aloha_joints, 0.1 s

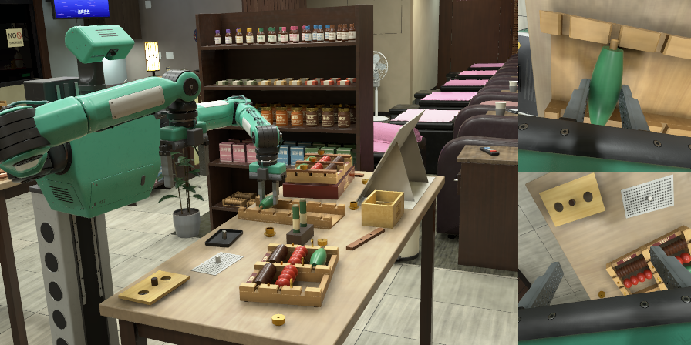R joints 109 35 -86 111 -70 98 -102, 489 -108 271, 0 0 -100, 0 100 0, 110. L joints 109 95 -118 137 82 -85 -39, 345 419 51, 0 0 -100, 99 15 0, 36. Torso joints 571. Base. Camera 1425 -1107 608, -57 78 -24, 81 58 -5
[1.905, 1.662, -2.060, 2.383, 1.434, -1.484, -0.686, 0.33, 1.905, 0.610, -1.506, 1.934, -1.221, 1.709, -1.784, 1.00, 0.571, 0.000, 0.000, 0.000]

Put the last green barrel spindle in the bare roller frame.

[1.940, 1.599, -1.990, 2.392, 1.525, -1.542, -0.612, 0.00, 1.904, 0.611, -1.506, 1.933, -1.222, 1.709, -1.786, 1.00, 0.571, 0.000, 0.000, 0.000]
